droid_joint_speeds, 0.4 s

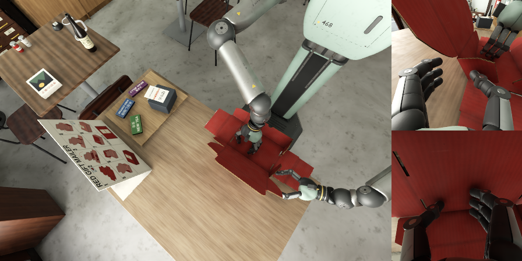R joints 78 20 -103 93 -63 -24 66, 543 -34 24, 25 10 -96, -6 99 8, 49, tips 0 -34 145, 23 33 146, 0 33 146, -23 33 146. L joints 34 46 -53 71 -35 37 119, 605 168 52, 34 -90 -28, -94 -35 -1, 54, tips 0 36 145, 23 -36 146, 0 -36 147, -23 -36 146. Torso joints 769. Base. Camera 865 -19 894, -24 -28 -93, -64 77 -6

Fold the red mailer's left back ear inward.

[0.00, 0.00, 0.00, 0.00, 0.00, 0.00, 0.00, 0.57, 0.000, 0.000, 0.000, 0.000, 0.000, 0.000, 0.000, 0.000, 0.000, 0.000, 0.000, 0.000, -0.09, -0.06, 0.04, 0.13, 0.05, -0.15, 0.03, 0.56, 0.000, 0.003, -0.001, 0.000, 0.000, 0.000, 0.000, 0.000, 0.000, 0.000, 0.000, 0.000, 0.000, 0.000, 0.000, 0.000]
